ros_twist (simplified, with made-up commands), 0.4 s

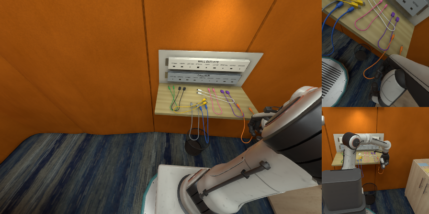R 323 -347 860, -49 1 -87, 87 -9 -49, 5, tips 25 48 154, 25 85 156, 9 61 104, -14 57 93, -30 55 84. Base. Camera 19 160 1418, 67 5 -74, 7 -100 0

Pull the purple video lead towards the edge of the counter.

twist: {linear: {x: 0.117, y: 0.051, z: 0.100}, angular: {x: -0.18, y: -0.45, z: -0.41}}
gripper: {position: 0.000}
thumb: {thumb_x: 0.003, thumb_y: 0.019, thumb_z: -0.007}
index: {index_x: 0.003, index_y: -0.016, index_z: -0.007}
middle: {middle_x: 0.000, middle_y: 0.002, middle_z: -0.013}
ring: {ring_x: 0.000, ring_y: 0.002, ring_z: -0.008}
little: {little_x: 0.002, little_y: 0.003, little_z: -0.011}
cmd_vel: {linear: {x: 0.000, y: 0.000}, angular: {z: 0.000}}
